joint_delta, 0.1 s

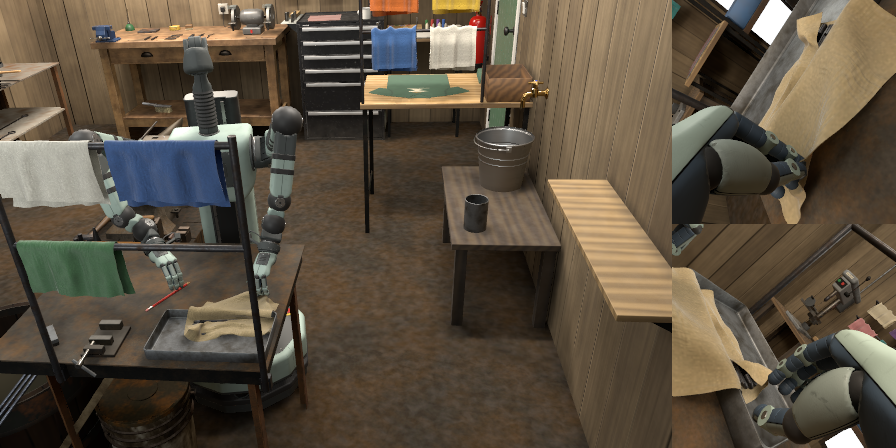R joints 127 19 12 125 -31 42 -60, 510 -78 810, 39 26 -88, 76 45 47, 20, tips 12 23 104, 18 55 105, 4 56 105, -10 56 102. L joints 132 11 7 120 -8 26 -29, 509 150 761, 10 -4 -99, -93 35 -11, 0, tips 15 -40 104, 18 -46 106, 5 -36 104, -10 -38 102. Torso joints 592. Base. Camera 1912 309 1724, -88 4 -47, 7 100 -4

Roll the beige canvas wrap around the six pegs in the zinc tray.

R514501494496509484505501t500500500i500499500m500500500r500500500 L496504497502494505493500t502474486i498521490m500506496r500500500
